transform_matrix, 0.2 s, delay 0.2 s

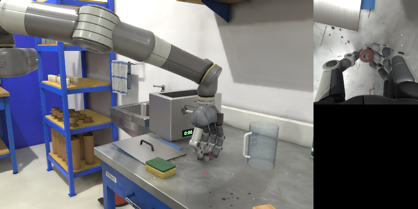R 730 -124 812, 2 1 -100, 86 51 3, 41, tips 0 -30 175, 30 22 176, 0 34 178, -30 23 176. Camera 332 -926 1179, 26 94 -22, 96 -26 0
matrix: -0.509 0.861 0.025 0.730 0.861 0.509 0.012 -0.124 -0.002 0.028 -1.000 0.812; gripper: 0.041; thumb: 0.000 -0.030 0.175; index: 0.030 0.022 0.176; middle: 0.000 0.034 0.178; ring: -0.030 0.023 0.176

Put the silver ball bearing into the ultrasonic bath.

matrix: -0.509 0.861 0.025 0.729 0.861 0.509 0.012 -0.123 -0.002 0.027 -1.000 0.835; gripper: 0.016; thumb: 0.000 -0.013 0.170; index: 0.030 0.016 0.175; middle: 0.000 0.018 0.176; ring: -0.030 0.017 0.175
